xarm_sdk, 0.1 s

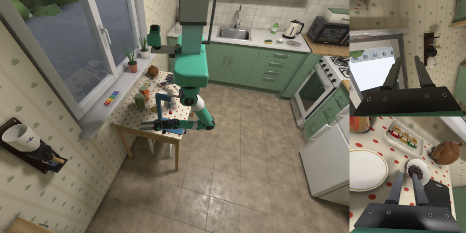R 239 -563 85, 71 -32 -63, -6 -92 39, 26. L 318 228 285, 99 8 -10, -8 100 0, 38. Base. Camera 26 906 1174, 5 -66 -75, -100 -7 0
right.set_servo_cartesian([238.8, -562.9, 85.1, 148.6, -42.0, 18.3])
right.set_gripper_position(274)
left.set_servo_cartesian([318.2, 227.9, 285.3, -179.5, 84.2, -174.8])
left.set_gripper_position(401)
base.move(0.0, 0.0, 0.0)

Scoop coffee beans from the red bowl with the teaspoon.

right.set_servo_cartesian([254.9, -564.9, 88.1, 152.2, -31.2, 27.9])
left.set_servo_cartesian([318.2, 228.1, 285.3, -179.5, 84.2, -174.7])
base.move(-0.1, 0.0, 0.0)
